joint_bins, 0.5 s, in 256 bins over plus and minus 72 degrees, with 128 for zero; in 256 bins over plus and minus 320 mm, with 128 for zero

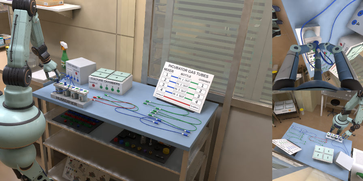R joints -41 13 137 -61 26 112, 336 188 127, 38 -11 -92, 88 -25 40, 7, tips 0 -12 144, 9 7 145, -9 7 145. Torso joints 314. Base. Camera -603 -1427 897, 67 62 -42, 69 -72 5

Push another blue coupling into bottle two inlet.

128 130 128 123 127 133 12 128 130 127 130 126 129 127 126 128 128 128 128 128
